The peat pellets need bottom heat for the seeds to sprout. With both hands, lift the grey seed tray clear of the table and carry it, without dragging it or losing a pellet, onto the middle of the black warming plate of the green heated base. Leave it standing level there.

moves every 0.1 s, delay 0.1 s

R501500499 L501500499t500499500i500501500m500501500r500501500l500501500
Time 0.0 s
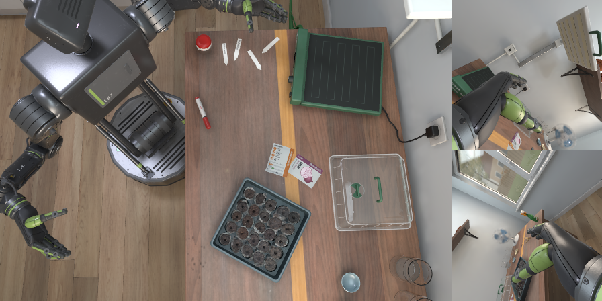C577 R391730242600492498499520402096t515488623i521606624m504606625r487607622l472604602e342787318 L533728401545484412411498455096t515512623i521394624m504394625r487393622l472396602e425772449

L506501501502500500500t500489501i500512501m500512500r500512500l500509505
L514503503506500500500i500513501
L522505504511500499500t500485501i500514501m500512500r500512500
L528507504515500499500t500487500i500511500m500512500r500512500l501510504
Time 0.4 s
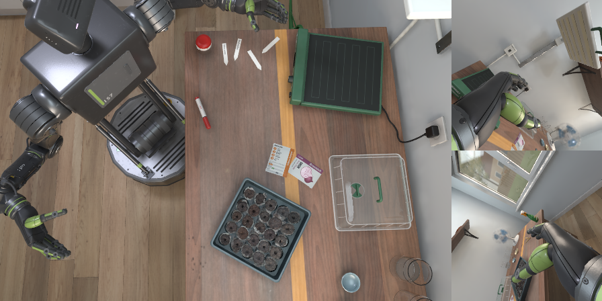C577 R391730242600492498499520402096t515488623i521606624m504606625r487607622l472604602e342787318 L538730403544492411411503455079t515500624i521408625m504406625r487405622l472404607e430770453

L526505501518500499500t500494501i500503500m500502500r500507500l501506502
L521502496518500499500t501481500i500509500m500506500r500507500l500507502
L516501492518499499500t500496500i500501500m500501500l500503500
R500500499 L513501489518499499500t501482498i500510500m500507500
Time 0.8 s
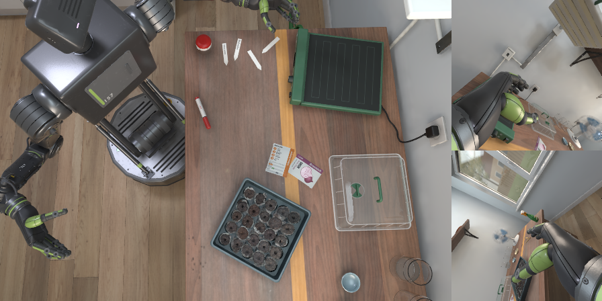C577 R391730242600492498500520402096t515488623i521606624m504606625r487607622l472604602e342787318 L547732402544515412411516458055t516484625i521417626m504413625r488414622l473416611e442766459

L512502487518500498500t499506500i500499500m500503500
L511503487518500498500t499506500
L511505487518500499500t499510500
L510507486518500499500
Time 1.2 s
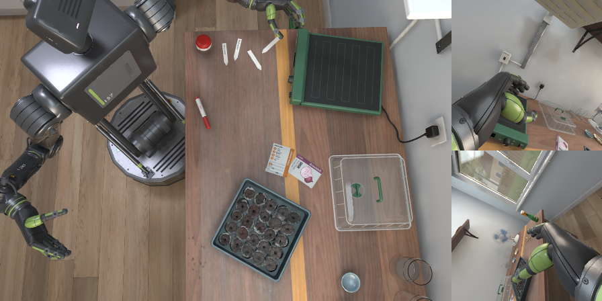C577 R391730242600492498500520402096t515488623i521606624m504606625r487607622l472604602e342787318 L552735397545537419411528464058t515489625i521416626m504416625r488415622l473417611e453763462

L509510486518499499500
L508512486518499499500
L508515485518500499500
L507517485518500499500
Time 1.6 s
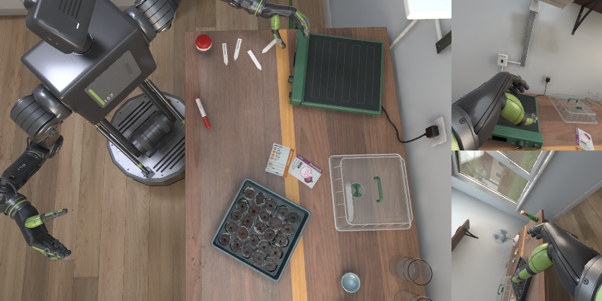C577 R391730242600492498499520402096t515488623i521606624m504606625r487607622l472604602e342787318 L556741392546557431412538473060t515490624i521416626m504416625r488415622l473417611e462760463

L506519486518500498500
L505521486518500498500e517490502
L504523486518500499500e518489501
L503524486518500499500
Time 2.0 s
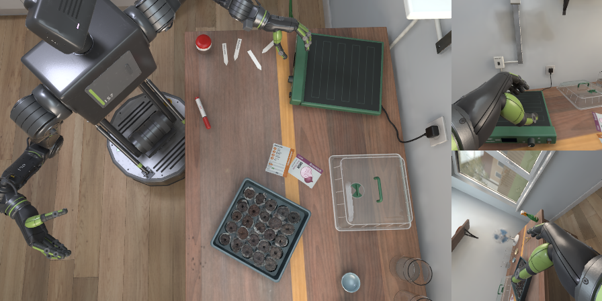C577 R391730242600492498499520402096t515488623i521606624m504606625r487607622l472604602e342787318 L558750388547570447412545483060t515490624i521416626m504416625r488415622l473417611e467757463

L504526487518500499500
L506529487519500499500
L508530488518500499500
L509532488518500499500e524492493
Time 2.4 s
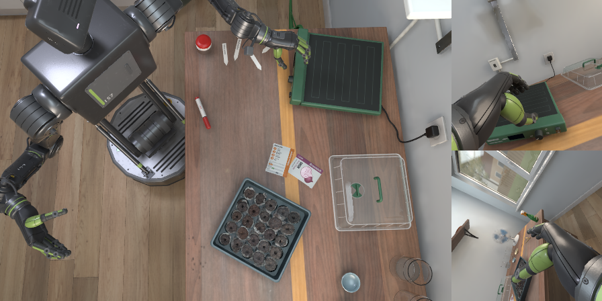C577 R391730242600492498499520402096t515488623i521606624m504606625r487607622l472604602e342787318 L560764383548582470413550497060t515490624i521416626m504416625r488415622l473417611e478754461

L509537489517500499500e523494491
L510542490517500499500
L508540492513500499500
L505532494508500499500
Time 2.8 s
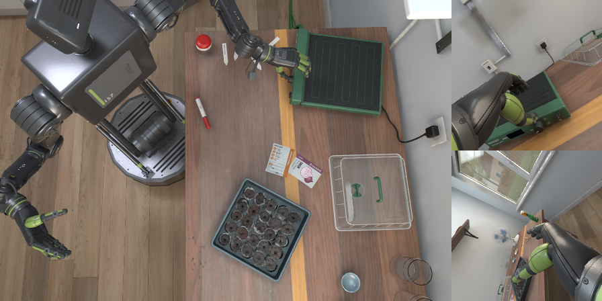C577 R391730242600492498499520402096t515488623i521606624m504606625r487607622l472604602e342787318 L564779380549586489414550508060t515490624i521416626m504416625r488415622l473417611e485753458

L502520496504500500500
L500508498
hold
hold
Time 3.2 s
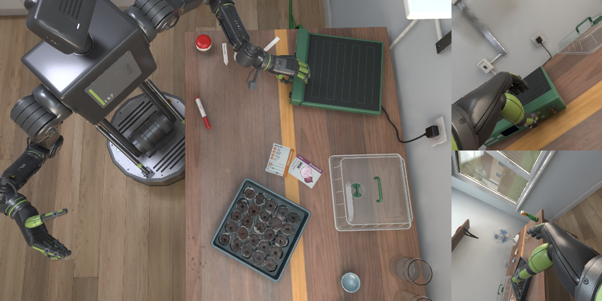C577 R391730242600492498499520402096t515488623i521606624m504606625r487607622l472604602e342787318 L565786380550587494414550511060t515490624i521416626m504416625r488415622l473417611e486757454

L500500499
hold
hold
L501499499
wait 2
L500500499
Le508488504
Le517473507
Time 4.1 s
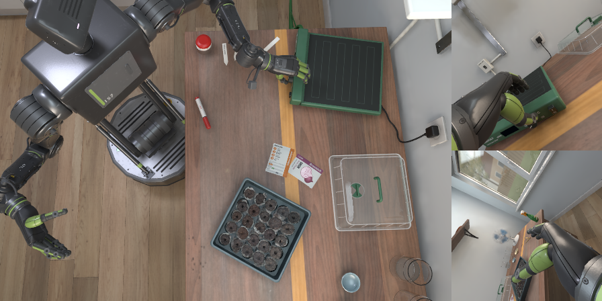C577 R391730242600492498499520402096t515488623i521606624m504606625r487607622l472604602e342787318 L565786379550587493414550511060t515490624i521416626m504416625r488415622l473417611e487755455

Le522465506
L500499498e522464504
R500500499 Le521466500
Le519467499
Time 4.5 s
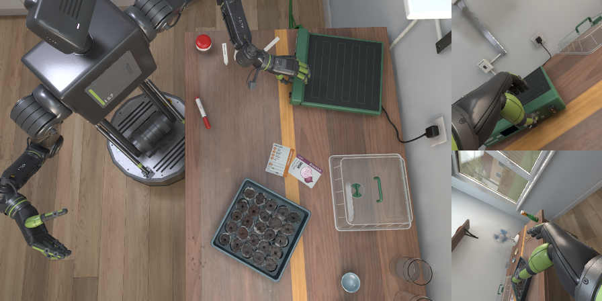C577 R391729242600492498499520402096t515488623i521606624m504606625r487607622l472604602e342787318 L565786379550586493414550511060t515490624i521416626m504416625r488415622l473417611e496740456

Le516471498
Le514475496
Le511480496
hold
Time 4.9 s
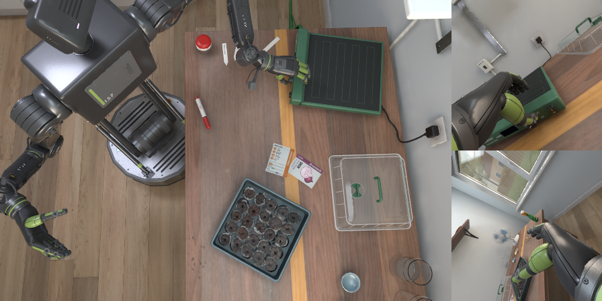C577 R391729242600492498499520402096t515488623i521606624m504606625r487607622l472604602e342787318 L565786379550586493414550511060t515490624i521416626m504416625r488415622l473417611e502730455

L500500500
hold
hold
hold
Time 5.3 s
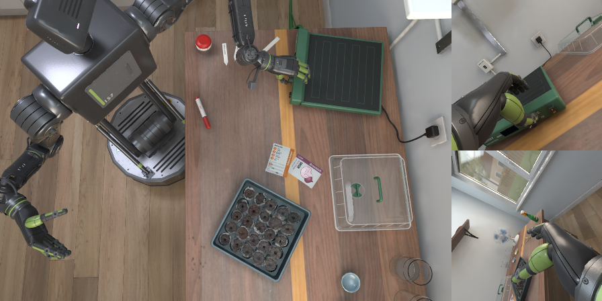C577 R391730242600492498499520402096t515488623i521606624m504606625r487607622l472604602e342787318 L565786379550587493414550511060t515490624i521416626m504416625r488415622l473417611e503729455

L504510500
L507521500
L509525500
L509524499
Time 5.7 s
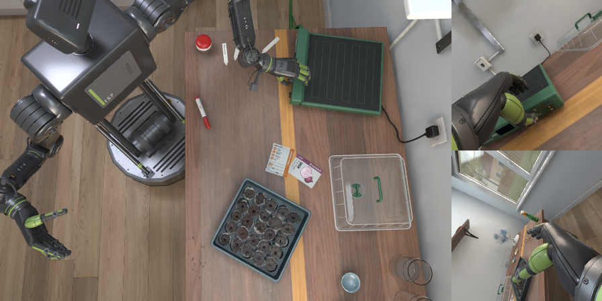C577 R391730242600492498499520402096t515488623i521606624m504606625r487607622l472604602e342787318 L567794380550587494414550511060t515490624i521416626m504416625r488415622l473417611e501736454

L508520499
L505514499
L502507499
hold
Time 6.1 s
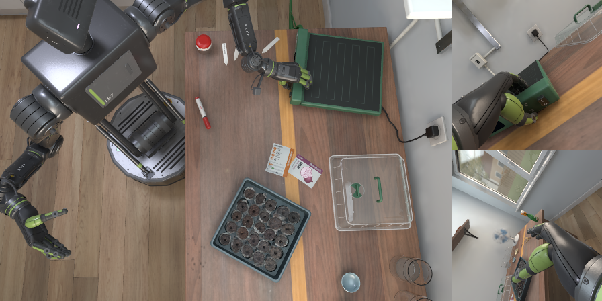C577 R391729242600492498499520402096t515488623i521606624m504606625r487607622l472604602e342787318 L570799379550586493414550511059t515489624i521416626m504416625r488415622l473417611e500742453

hold
L501502499t500503501
Lt500495501i500504500m500505500r500505500l499498498e502499499
Lt500495500
Lt501496500m500505500r500505500
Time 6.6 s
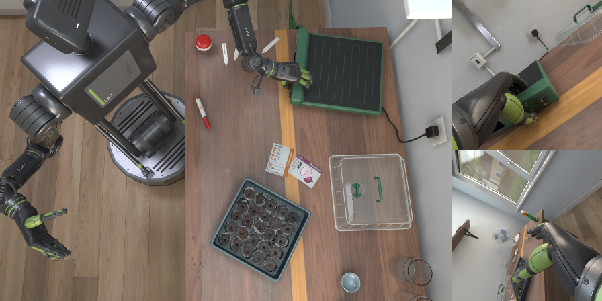C577 R391730242600492498500520402096t515488623i521606624m504606625r487607622l472604602e342787318 L569800379549587493414550511055t514487625i521418626m504418625r488417622l473416610e500742452

Lt501503500i500505500m500505500r500505500l500503499
Lt501503500i500505500m500505500r500505500l500506500
Li500505500m500505500r500505500l500506500
Li500506500m500505500r500505500l500506500
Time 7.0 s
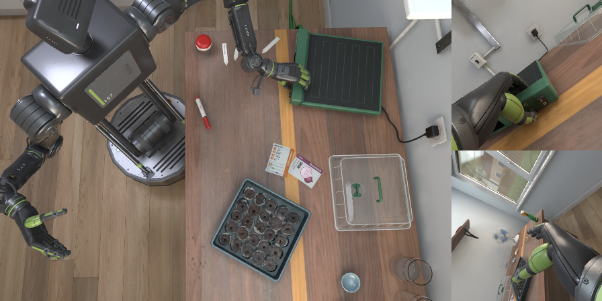C577 R391729242600492498500520402096t515488623i521606624m504606625r487607622l472604602e342787318 L570800379549587493414550511048t514487624i521425626m504425625r488425622l473421609e500742452

Li500506500m500505500r500505500l500506500
Li500506500m500505500r500502500l500501500
Li500502500m500506500r500499500
Lt501491499i500505499m500502499r500502500l500502500
Lt502475496i500513497m500505498r500504499
Lt503461490i499520494m500509496r500505499
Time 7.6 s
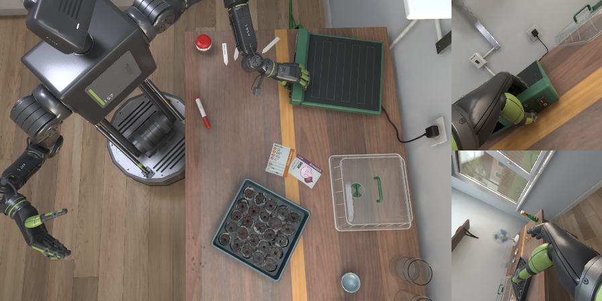C577 R391730242600492498499520402096t515488623i521606624m504606625r487607622l472604602e342787318 L570800379550587493414550511044t515488624i521429626m504429626r488427622l472423609e500742452

Lt504457488i499522493m500511496r500506498l500504500
Lt504457487i499523493m500513496
hold
hold
L499502499l501505500
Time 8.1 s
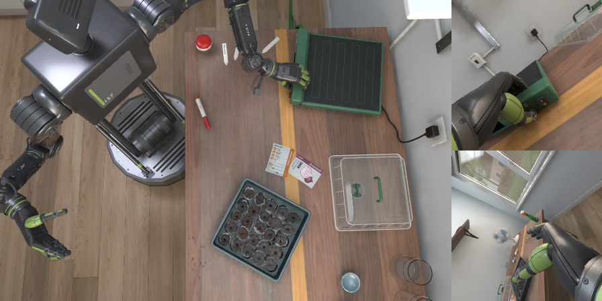C577 R391730242600492498499520402096t515488623i521606624m504606625r487607622l472604602e342787318 L570800379549587494414549512041t514486624i521430625m504430625r487428621l472423609e500741452

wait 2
L498502498
L494502494500499499500
L487502488500498499500
L478502478499497500500
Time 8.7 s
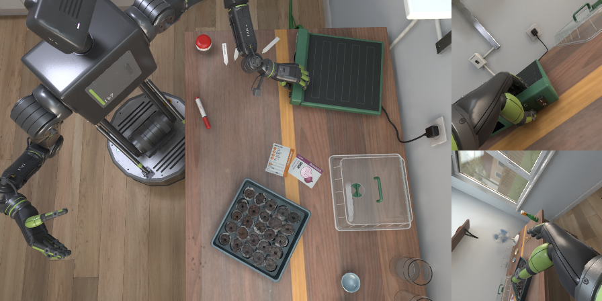C577 R392729242600492498500520402096t515488623i521606624m504606625r487607622l472604602e342787318 L569800378549587495414550510041t513485624i520429626m503429626r487427622l472423609e500744451

L469502469499496500500
R498501497 L464502465499496500500i500524492r501506499l501504500
R498501497 L464503463499497500500
L466503465499497500500e492534473
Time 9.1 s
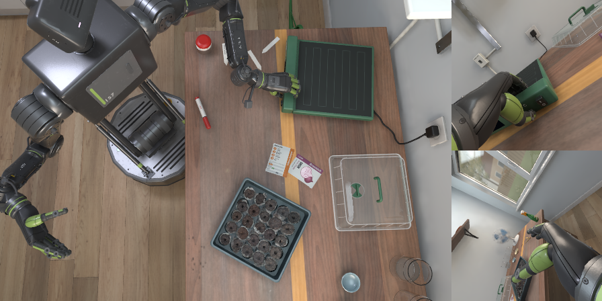C577 R392729242600492498499520402096t515488623i521606624m504606625r487607622l472604602e342787318 L559800369550587498413550505041t512485624i520429626m503429626r487426622l472422609e498754446

R501500499 L466503467499498500500e492531473
R501500499 L469503470499498500500e492527475
L473503474
L478503479499499500500
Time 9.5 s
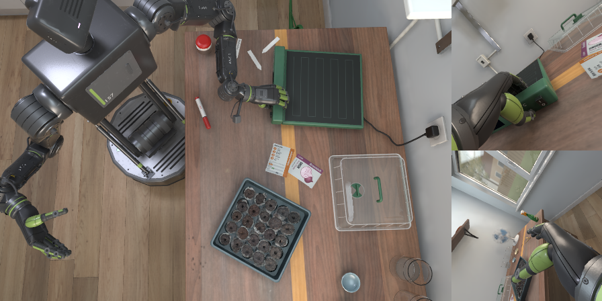C577 R392729242600492498499520402096t515488623i521606624m504606625r487607622l472604602e342787318 L548799357550587500413550501041t512484624i521429626m503428626r487425622l472422609e495768433

L483503484
L487502488
L491502492
hold
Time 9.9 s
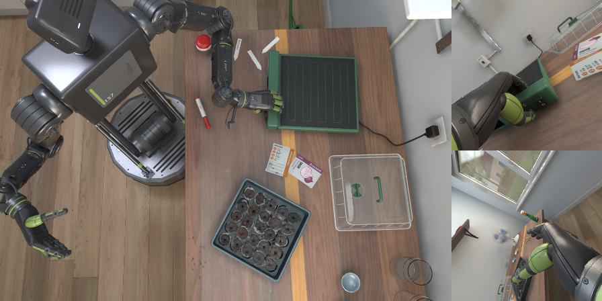C577 R392729242600492498499520402096t515488623i521606624m504606625r487607622l472604602e342787318 L545799354550587501413550500041t512484624i521429626m503428626r487425622l472422609e494771430

hold
hold
hold
R500500499 L497503498
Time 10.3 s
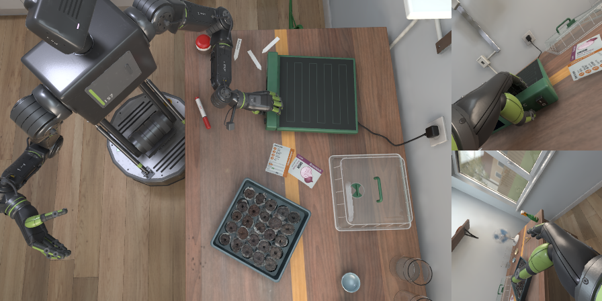C577 R391729242600492498499520402096t515488623i521606624m504606625r487607622l472604602e342787318 L544799353550587500413550500041t513484624i521429626m503428626r487425622l473422609e494771429

Rr500499500
R500500499i501500500m501500500r500480501l501492504
Ri502500500m502500500r501448487l503463506
Rr502437457l507439486
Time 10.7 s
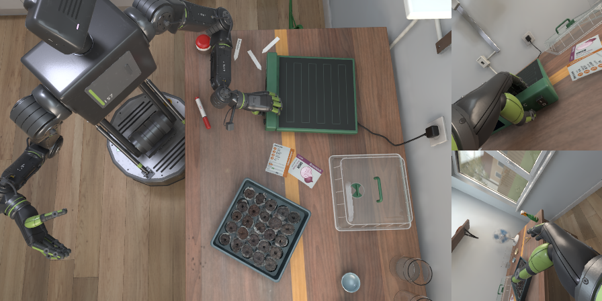C577 R391730242600492498500520402096t515488623i522605624m505606625r488584622l473593607e342787318 L544799352549587500413549500041t513484624i521429625m504428626r487426622l473422609e494772429

Ri502500500r502456447l507444457
Rr502484459l505472452
Rr501498485l501496470 Lt504459487
Rr500500498l500501493
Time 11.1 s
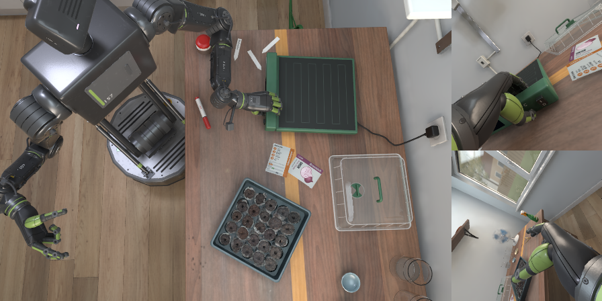C577 R391730242600492498500520402096t515488623i524605624m506606625r490540569l479539562e342787318 L543799352549587500413549501041t513485624i521429625m504429626r487426622l473422608e494772429

Rt500505501i500493501m500494500r500500497l500500497 Lt503468492i499518495m501510497r500505499l500503501
Rt500512501i500485501m500488500l500500498 Lt501489499i500506499m500503499r500502500l500501500
Rt500512501i500486501m500488500 Lt500501500i500499500m500499500r500499500l500499500
Rt500513500i500489500m500488500 Lt500503500i500497500m500497500r500497500l500497500
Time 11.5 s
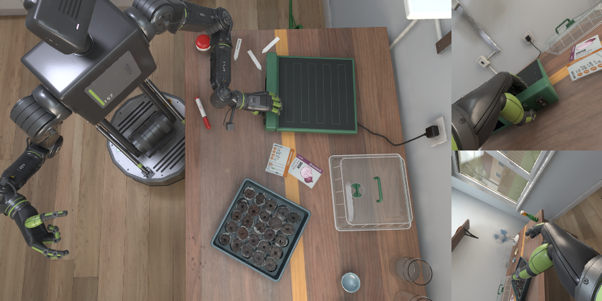C577 R391730242600492498500520402081t515498624i524592626m506596625r490540567l479539560e342787318 L543799352550587500413550500043t513486624i521428626m504428626r487425622l473421609e494772429

Rt500512500i500489500m500488500 Lt500505500i500496500m500495500r500495500l500496500
Rt500513500i500489500m500488500 Lt501506500i500491500m500491500r500492499l500493500
Rt500513500i500489500m501488500 Lt502505500i500492499m500493499r500494499
Rt500512500i500489500m501488500 Lt503505500i500495499m500496499r500499499l500498500
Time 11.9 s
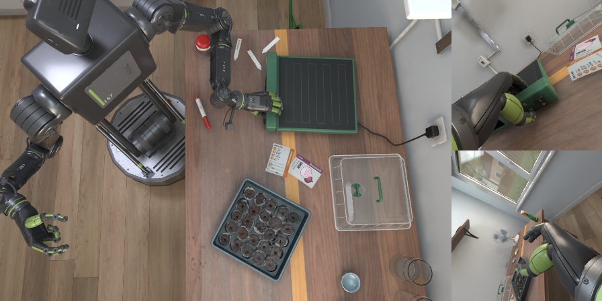C577 R391730242600492498500520402053t515512624i524580626m506582625r490540566l479539559e342787318 L543800352550587500413550500052t513486624i521420626m504419626r487418622l473414609e493772429

Rt500510500i500495500m500489500 Li500500499m500500499l500503501
Rt500502500i500495500m500495500 Lt504505501i500501500
Rt500502500m500497500
Lt504505501i500501501
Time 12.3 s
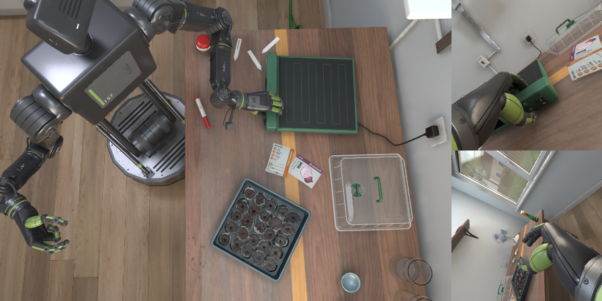C577 R391730242600492498500520402038t515520624i524572626m506573625r490540566l479539559e342787318 L543800352550587500413550500052t514486624i521419625m504419625r487419621l473417610e493772430

Rt501510498i499494498m500494498r500500498l500500499
Rt500503499i500498499m500498499r500500499l501500500
Rt500501500i500501500m500501500l500500501 Lt504506501
Rt499497501m500503501r500500501l500500501
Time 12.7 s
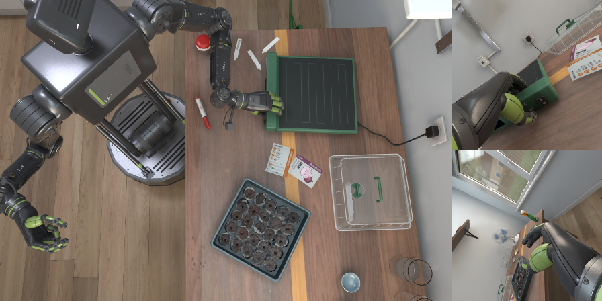C577 R391730242600492498500520402030t515525623i524569625m506570624r490540565l479539559e342787318 L543800352550587500413550500052t514486624i521420626m504419625r487419621l473417610e493772430

L500501499t505506501
L498496499
L495488500t504506500
L492477500t500502499
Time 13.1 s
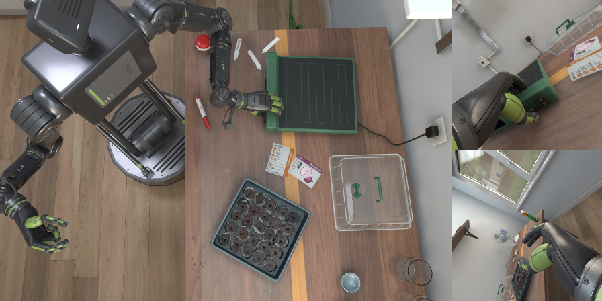C577 R391730242600492498499520402034t515523624i524571625m506571625r490540566l478539560e342787318 L542797352550587500413550500057t519492625i521420626m504419625r487418621l473417610e494772429

L490468499t497496499
L492461492498500501500e510497487
L498457484496499502500t497496500e514499476
L506459474494499503500e515501465
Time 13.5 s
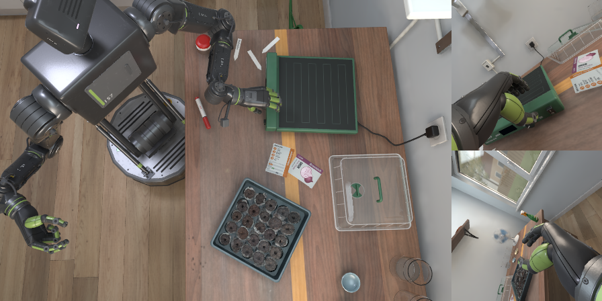C577 R391729242600492498499520402034t515523624i524571625m506571625r490540566l478539560e342787318 L539781349549587497413549498054t516488624i521420626m504419625r487419621l473417610e497771424

L512464467493499505500
L516465464492499505500t500499500
L516466463491499505500
L516467463491499504500
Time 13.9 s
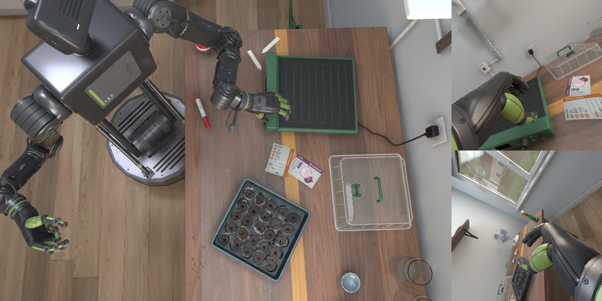C577 R391730242600492498499520402034t515523624i524571625m506571625r490540566l478539560e342787318 L544768336543589489410543492053t515487624i521420626m504419625r487419621l473417610e502771410

L516468462491499504500
L516470462491499505500e510485457
L517471461490499505500e508482459
L518473460490499505500e505481460
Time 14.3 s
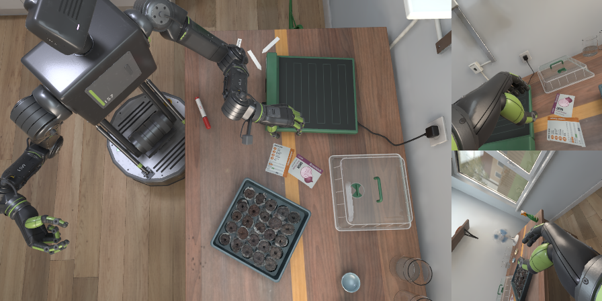C577 R391730241600492498499520402034t515523624i524571625m506571625r490540566l478539560e342787318 L552753316536590476407533485052t515487624i521420626m504419625r487419621l473417610e508765385

L518475459490499505500e503481460
L518479458489499505500e500481462
L518482457489498505500e498479464
L519485455489498505500e498476466
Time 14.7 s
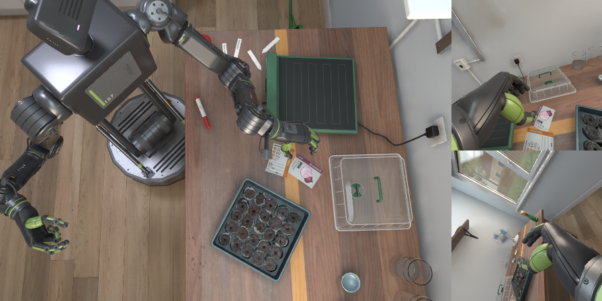C577 R391730241600492498499521402034t515523624i524571625m506571625r490540566l478539560e342787318 L560744297530588463405523479052t515487624i521420626m504419625r487419621l473417610e508755368

L520489455488499505500e502472472
L520492455488499506500e500471474
L520495456488498506500e496470472
L520498454488498505500
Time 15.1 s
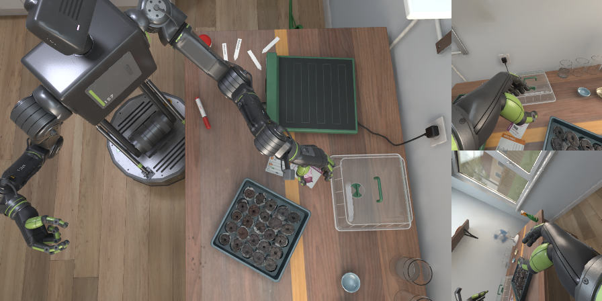C577 R391730241600492498499521402034t515523624i524571625m506571625r490540566l478539560e342787318 L568740276522583450404510474052t515487624i521420626m504419625r487419621l473417610e508742355

R500499501 L520501456489498505500
L516503465491498504500
L511503476493499503500
L506502488
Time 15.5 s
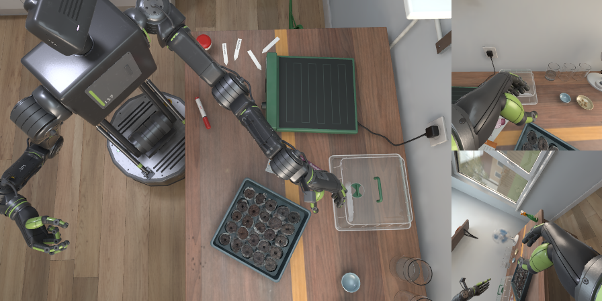C577 R391730241600492498499521402034t515523624i524571625m506571625r490540566l478539560e342787318 L575741260518578440404500472052t515487624i521420626m504419625r487419621l473417610e504728344

L503501498498499500500
hold
hold
hold
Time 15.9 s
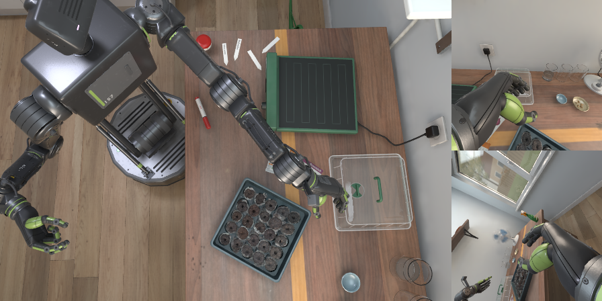C577 R391730241600492498499521402034t515523624i524571625m506571625r490540566l478539560e342787318 L576741259518577439404500471052t515487624i521420626m504419625r487419621l473417610e503727343

hold
R500498502 L500499503
L500498504
hold
hold
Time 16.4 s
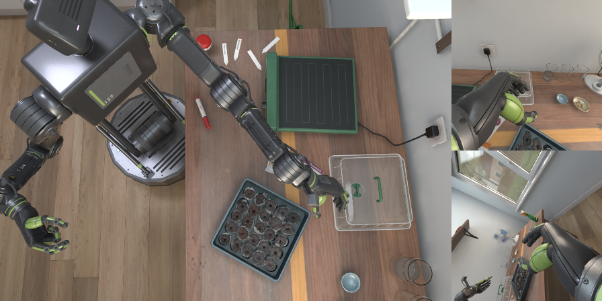C577 R391730241600492498499521402034t515523624i524571625m506571625r490540566l478539560e342787318 L576741259519577439404500471052t515487624i521420626m504419625r487419621l473417610e503727344

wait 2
R501498501
R503497501499499499500
R506496500
R509496498498498498500
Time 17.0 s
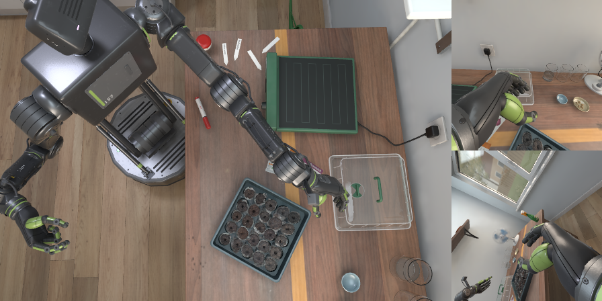C577 R392729241600491499500520402034t515523624i524571625m506571625r490540566l478539560e343787317 L576741259519577439404500471052t515487624i521420626m504419625r487419621l473417610e503727344

R512494497497497498500
R515492496497496497500
R518491495496496497500
R521490495495495496500
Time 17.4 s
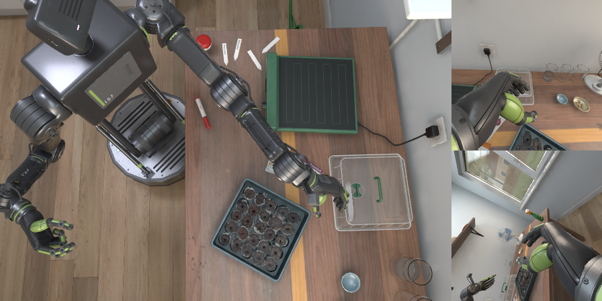C577 R398727239599487504506516401034t515523624i524571625m506571625r490540566l478539560e346788311 L576741259519577439404500471052t515487624i521420626m504419625r487419621l473417610e503727344

R524489495495494496500
R528487495494494496500 L500499502
R531486496494494496500e510500477
R534484497493494496500e510498476
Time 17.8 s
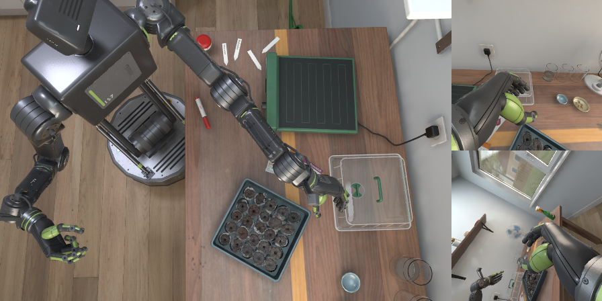C577 R409722237597482514515507401034t515523624i524571625m506571625r490540566l478539560e351788302 L576741259519577439404500471052t515487624i521420626m504419625r487419621l473417610e503728344

R536483499492493497500e513497474
R539481501492493497500e516496472
R542481503491493497500e516494471
R544480505490492498500e517492470
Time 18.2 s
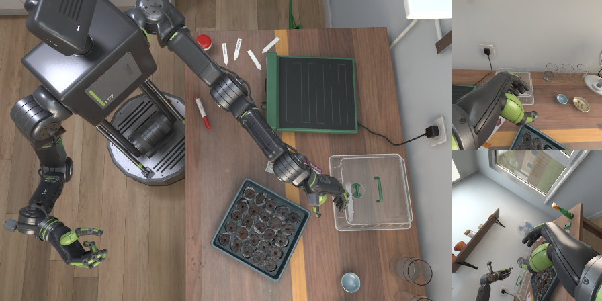C577 R423716236595480525525497403034t515523624i524571625m506571625r490540566l478539560e355787294 L576741259519577439404500471052t515487624i521420626m504419625r487419621l473417610e503728344

R545480508490493499500e517489470
R546480511489493499500e517487470
R547481515488493500500e516486469
R548482518486494501500e516483469
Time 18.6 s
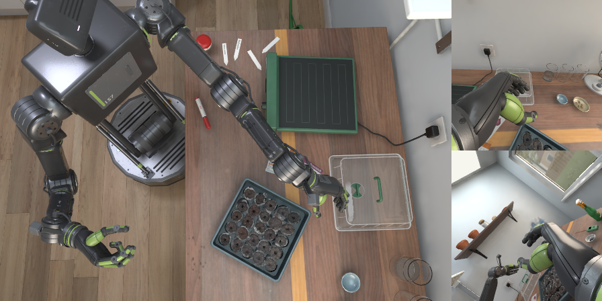C577 R443708239591482538535482408034t515523624i524571625m506571625r490540566l478539560e363783281 L576741259519577439404500471052t515487624i521420626m504419625r487419621l473417610e503728344

R547484520486495501500e516481470
R546487521485495502500e515479471
R546490523484496502500e514476471
R543493524483497502500e512474473
